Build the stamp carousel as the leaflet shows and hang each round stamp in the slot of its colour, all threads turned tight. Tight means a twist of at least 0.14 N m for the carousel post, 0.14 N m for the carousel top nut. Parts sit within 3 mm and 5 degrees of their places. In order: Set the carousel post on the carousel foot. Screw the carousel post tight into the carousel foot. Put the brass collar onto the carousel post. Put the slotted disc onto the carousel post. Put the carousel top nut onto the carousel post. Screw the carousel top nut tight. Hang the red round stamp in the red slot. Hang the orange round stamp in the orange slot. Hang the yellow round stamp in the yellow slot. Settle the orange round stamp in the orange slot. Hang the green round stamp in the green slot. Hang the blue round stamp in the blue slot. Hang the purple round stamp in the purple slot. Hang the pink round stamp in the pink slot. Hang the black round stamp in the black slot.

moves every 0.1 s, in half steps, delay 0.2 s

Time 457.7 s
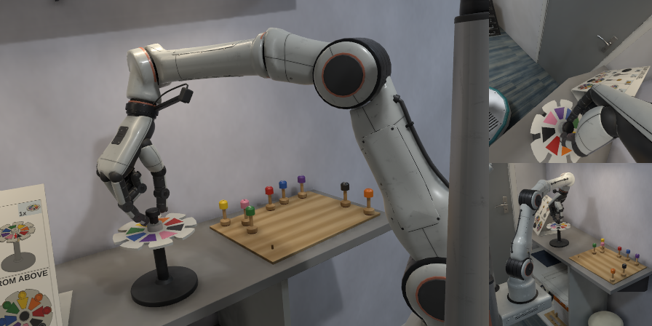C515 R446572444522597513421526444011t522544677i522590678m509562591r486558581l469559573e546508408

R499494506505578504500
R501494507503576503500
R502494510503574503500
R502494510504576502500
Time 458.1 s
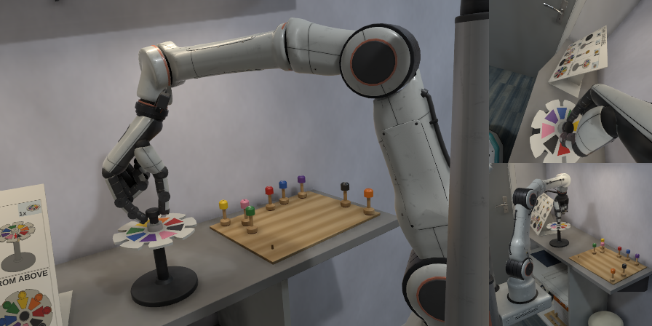C515 R446572445525597499403525499012t522543677i522589678m510564589r485560580l469559572e553505403

R503494508504576502500
R505492509504576502500
R507492510504580500500
R508494508504582500500
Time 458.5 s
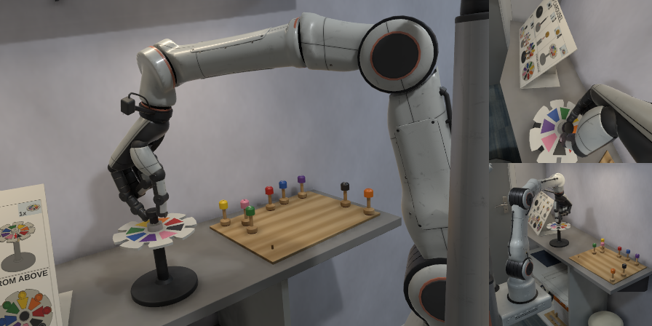C515 R446572445519597483423525559012t522543677i522589678m510564589r485560580l469559572e557504399

R507494505503586499500
R509494504503592499500
R508494501503596497500
R509496500502600496500
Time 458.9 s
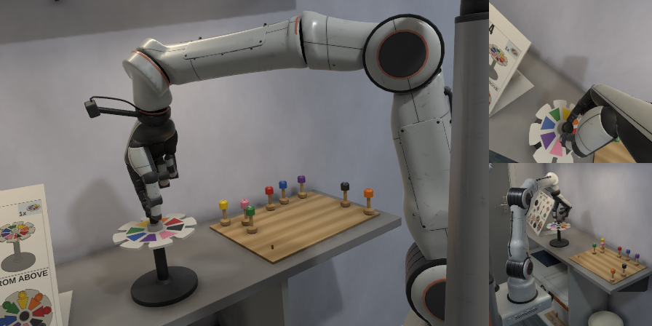C515 R447572445506597476468525591012t521543677i522589678m510564589r485560580l469559572e555504399

R507496499499598497500
R508496497499596497500
R509498495500598496500
R507498494497600497500
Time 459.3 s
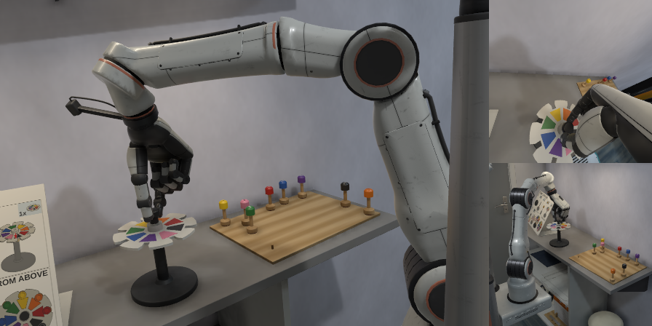C515 R447572445486597480548525584012t520543677i522589678m510564589r485560580l469559572e544507401

R505498493496598498500
R505498493496596498500t503512497r500501499
R503498493496600498500
R502498495496586498500
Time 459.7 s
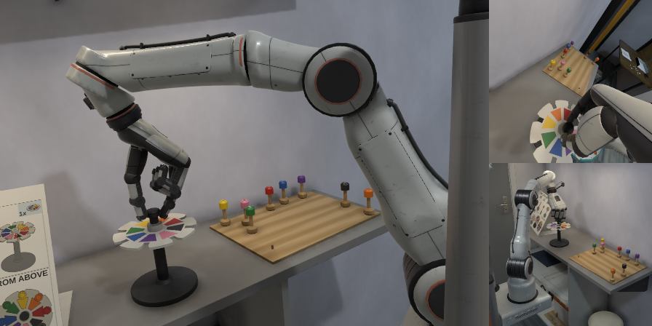C515 R447572445476597493590525537012t520543677i522589678m510564589r485560580l469559572e532513405

R502498496496562498500
R503498497497536501500
R505498498497514501500
hold
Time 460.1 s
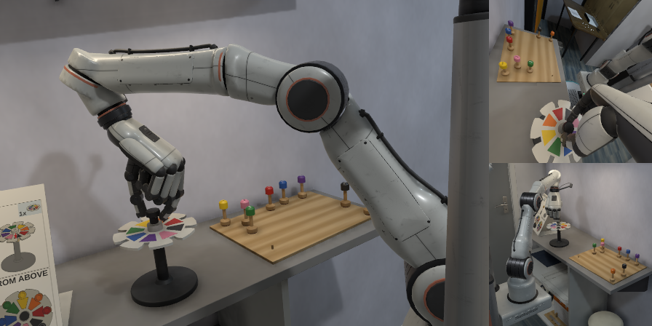C515 R447572445477597506595524482012t520544677i522590678m510564589r486561579l469559572e526517409

R503498499
Rt504510498i501492498
Rt502504499i501496499
R503498499500498500500t499500500i500501500
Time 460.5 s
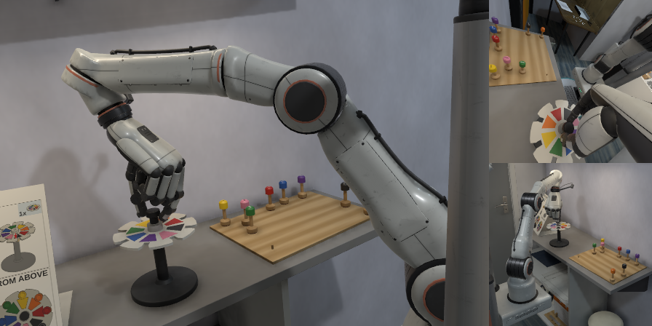C515 R447572445477597506595524479012t520544677i522590678m510564589r486561579l469559572e526518409

Rt500499500
R504498500499496502500t500498500i500502500
R504498500499482502500t500498500i500502500
R504496502500462500500t500496500i500504500
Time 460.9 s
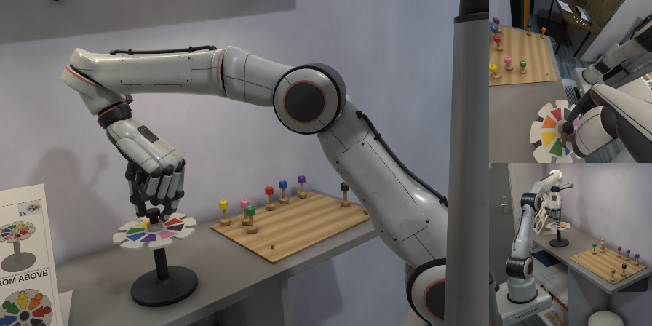C515 R447572445476597505595524481015t520541677i522591678m510564589r486561579l469559572e526517409

R502498501501438498500t500494500i499505500m500498507r500498506l501498505
R501498503500416500500t501495500m500499508r500498505l500498504
R502496505500404500500m499499508r500497510l501497508
R502494505502402501500i500501500r500500506l500499504
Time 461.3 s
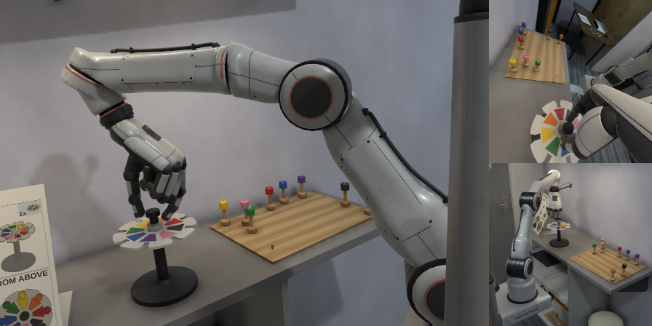C515 R447572445476597496596524516022t520537677i521596678m510562593r486559583l469558574e530514406

R500496504502402501500m500500503r500500505
R498496505502402501500m500500503r500500503l501500502
R498496505502402501500m500500503r500500503l501500502
R498494504502402501500m500500503r500499502l501500502
